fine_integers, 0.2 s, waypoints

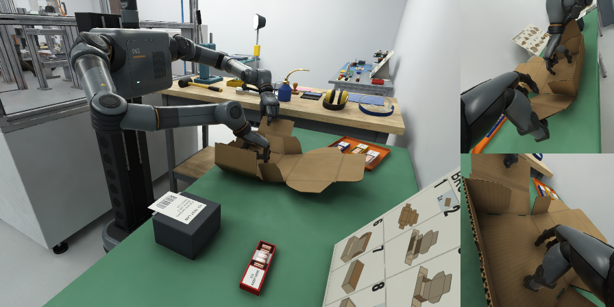R 612 -13 837, -1 1 -100, 80 60 0, 46, tips 17 3 122, 27 89 124, 6 44 75, -13 40 67. L 566 210 912, 15 -17 -97, -67 71 -22, 38, tips 17 -9 116, 27 -84 117, 6 -44 75, -13 -40 67. Base. Camera 908 -785 1275, -41 79 -44, 88 47 3
61240,-1253,83750,-14028,-28000,-127,4640,1722,346,12241,2746,8912,12369,560,4360,7458,-1312,4038,6663,56592,21038,91228,-11293,28318,-3266,3840,1691,-906,11565,2717,-8400,11701,560,-4391,7463,-1309,-4016,6686,0,0,0

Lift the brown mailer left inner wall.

61190,-1301,82905,-14070,-28046,-282,4572,1666,416,12266,2731,8841,12298,560,4361,7467,-1322,4037,6671,54517,24112,87620,-14680,26777,-2533,3809,1711,-939,11559,2706,-8398,11705,560,-4392,7471,-1320,-4024,6613,3,4,2
